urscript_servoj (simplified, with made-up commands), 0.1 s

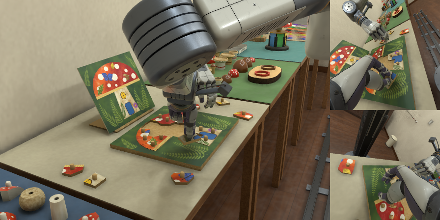R joints 62 39 -86 90 106 -76 -94, 434 -132 73, 1 0 -100, -73 69 -1, 34, tips 15 22 125, 24 71 126, 6 71 126, -10 40 66, -21 39 59. L joints 71 55 -112 118 53 -20 12, 397 102 70, 1 -12 -99, -39 91 -12, 4, tips 15 -35 124, 24 -52 126, 6 -55 126, -10 -41 61, -21 -41 55. Torso joints 778. Base. Camera 82 882 483, 41 -83 -38, -90 -44 -2
right: servoj([1.0833, 0.6877, -1.4989, 1.5671, 1.8489, -1.3191, -1.6393])
right: rq_move(165)
right: set_thumb([0.015, 0.022, 0.125])
right: set_index([0.024, 0.071, 0.126])
right: set_middle([0.006, 0.071, 0.126])
right: set_ring([-0.010, 0.040, 0.066])
right: set_little([-0.021, 0.039, 0.059])
left: servoj([1.2405, 0.9526, -1.9606, 2.0575, 0.9290, -0.3472, 0.2091])
left: rq_move(244)
left: set_thumb([0.015, -0.035, 0.124])
left: set_index([0.024, -0.052, 0.126])
left: set_middle([0.006, -0.055, 0.126])
left: set_ring([-0.010, -0.041, 0.061])
left: set_little([-0.021, -0.041, 0.055])
set_torso([0.778])
set_base([0.000, 0.000, 0.0000])

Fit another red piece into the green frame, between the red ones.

right: servoj([1.0413, 0.8068, -1.4901, 1.6912, 1.8411, -1.2531, -1.5723])
right: set_index([0.024, 0.072, 0.126])
left: servoj([0.9873, 0.9020, -1.6826, 2.0834, 0.6081, -0.5497, 0.5795])
left: rq_move(255)
left: set_thumb([0.015, -0.041, 0.123])
left: set_index([0.023, -0.050, 0.125])
left: set_middle([0.006, -0.051, 0.124])
left: set_ring([-0.010, -0.040, 0.061])
set_base([0.000, 0.000, -0.0001])
